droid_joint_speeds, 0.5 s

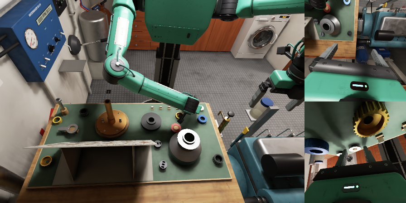R joints 68 2 -109 82 -67 61 -89, 350 145 934, -60 24 -77, -37 -93 1, 52. L joints 123 47 -120 95 -69 83 -139, 611 303 1293, 0 0 -100, 0 100 0, 110. Torso joints 835. Base. Camera 980 -78 1685, -65 0 -76, -7 100 6

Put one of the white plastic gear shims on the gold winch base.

[0.03, 0.01, 0.02, 0.04, 0.01, 0.01, 0.03, 0.72, 0.00, 0.00, 0.00, 0.00, 0.00, 0.00, 0.00, 0.00, 0.000, 0.000, 0.000, 0.000]
